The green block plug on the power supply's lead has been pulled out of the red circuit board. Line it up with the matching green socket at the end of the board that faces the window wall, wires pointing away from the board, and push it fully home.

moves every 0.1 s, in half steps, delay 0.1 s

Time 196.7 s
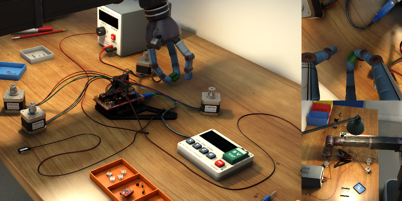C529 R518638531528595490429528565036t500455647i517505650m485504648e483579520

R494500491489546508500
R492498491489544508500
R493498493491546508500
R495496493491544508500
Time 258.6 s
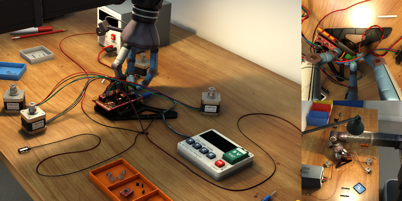C529 R493636513484597484568522570034t500465647i514514649m486514650e483576507

Rt500505499m509489495
Rt500512497i492493496m509493495
Rt500517495m510494495
Rt500521492i492494495
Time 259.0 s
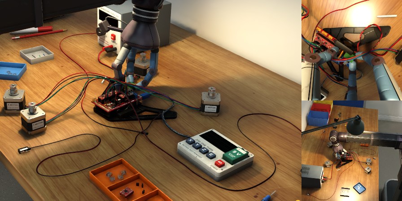C529 R493636513484597484568523570033t500460648i514510649m487511649e483576507

R500500500498502500500
R502500498500506500500
R502500498500508502500t500505499
R504498497500510502500t500507500i492492496m509492495
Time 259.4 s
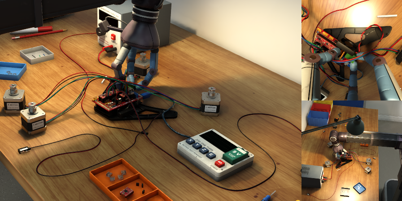C529 R493636513484597484568523569033t500464647i514513648m487513649e484576507

Rt500510499i492493495
R502498498498504500500t500515498m508494495
Rt500518495m509494495
Rt500521493
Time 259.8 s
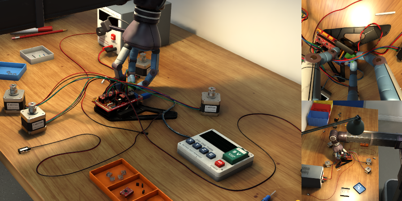C529 R494636513483597485571523566033t500463648i515513648m488513648e485576506

hold
hold
Rt500501499
Rt500501498i493489499m508486496
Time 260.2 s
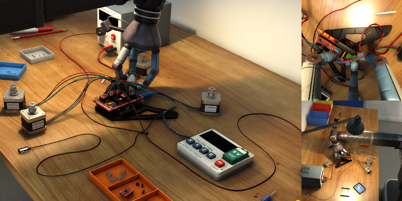C529 R493636513483597484572523566034t500466647i515515648m488515648e484576506

Ri494489500m508484496
Rt500507497m509487496
Rt500515495i493493498m510490495
Rt500522494i492493498m511490495
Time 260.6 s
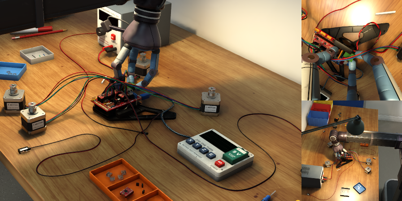C529 R494636513483597485571523566033t500459647i515508650m488508649e484576507

Rt500527492i491492497m511490494
hold
hold
Rt500507499
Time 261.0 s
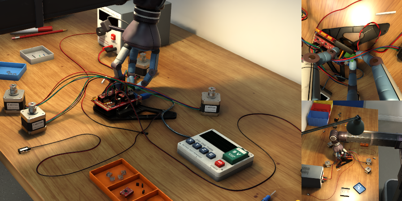C529 R493636513483597485572523566032t500462647i515510651m489510650e484576506

Rt500511499
Rt500515498
Rt500522495
Rt500528492m511488494
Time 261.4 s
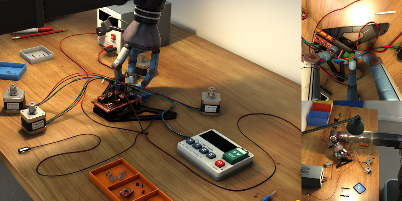C529 R494636513483597485572523566032t500459649i515509651m489509650e484576506

Rt500530489
hold
hold
Rt500503498
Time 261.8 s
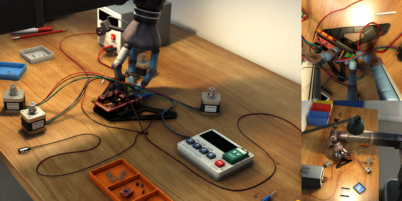C529 R493636513483597485571523566031t500464648i515512652m488509650e484576506

Rt500503497m510489494
Rt500506497m510489495
Rt500513495
Rt500521494i491491497
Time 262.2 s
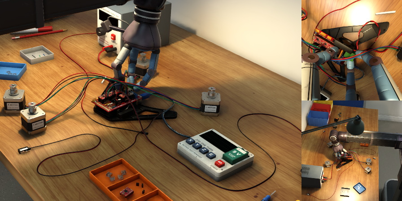C529 R494636513483597485572523566031t500459647i515509651m488503650e484576506

Rt500526491i491491496
hold
Rt500489500i503501500m494503500
Rt500479500i507501499m492505500
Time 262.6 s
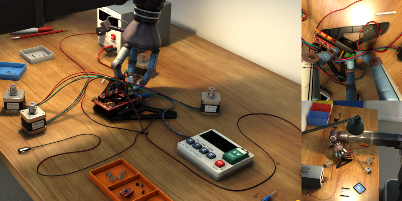C529 R493635513483597485572523566030t500462646i515511652m488504651e484576506

Rt500474499i510502499m492506500
Rt500486499i510503499m492506500
Rt500503500i503502499m497503499
Rt500511501i498500498m499502498
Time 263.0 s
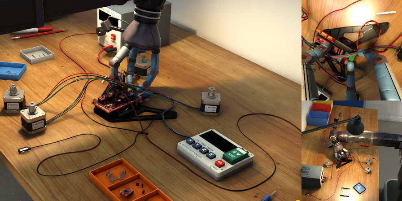C529 R494636513483597484571523566057t500439646i523512651m480509650e485576507

Rt500511500i497500497m501501497
Rt500506500m500501498
Rm500501499
Ri500500499
